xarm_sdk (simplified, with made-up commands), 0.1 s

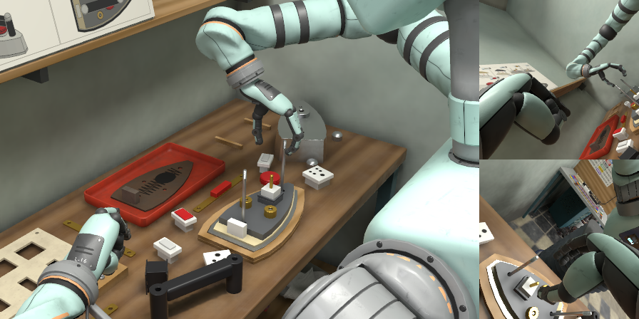R 460 -241 141, -2 1 -100, -100 -7 2, 48, tips 13 9 104, 20 69 106, 5 70 105. L 450 131 166, 33 -78 -53, -20 48 -85, 0, tips 18 -37 67, 15 -39 104, 5 -37 62. Base. Camera -43 596 650, 49 -72 -49, -82 -58 3
right.set_servo_cartesian([460.1, -240.7, 140.7, 178.8, 0.4, -85.7])
right.set_gripper_position(503)
right.move_thumb(12.5, 9.2, 104.4)
right.move_index(19.9, 69.5, 105.5)
right.move_middle(5.2, 69.5, 105.3)
left.set_servo_cartesian([450.5, 131.0, 166.3, -121.7, 0.1, -157.0])
left.set_gripper_position(0)
left.move_thumb(17.9, -36.8, 67.5)
left.move_index(14.9, -38.5, 104.1)
left.move_middle(5.2, -36.7, 62.5)
base.move(0.0, 0.0, 0.0)

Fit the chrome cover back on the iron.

right.set_servo_cartesian([472.1, -270.9, 180.4, 178.7, -0.1, -77.2])
right.set_gripper_position(507)
right.move_thumb(12.6, 8.9, 104.4)
right.move_index(19.9, 70.0, 105.5)
right.move_middle(5.1, 69.7, 105.3)
left.set_servo_cartesian([450.6, 131.2, 166.1, -121.8, 0.1, -157.0])
left.move_thumb(17.8, -37.0, 67.4)
left.move_index(14.9, -39.3, 104.6)
left.move_middle(5.4, -36.2, 62.3)
